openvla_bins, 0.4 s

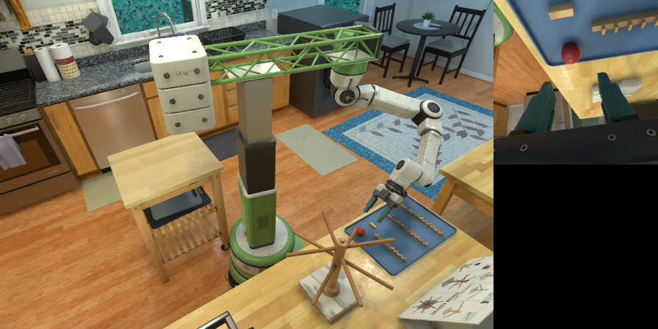R 518 205 1212, -50 83 24, 54 51 -67, 56. Base. Camera 1053, -5 -77 -63

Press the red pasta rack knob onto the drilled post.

128 135 140 129 126 126 151 128 128 128
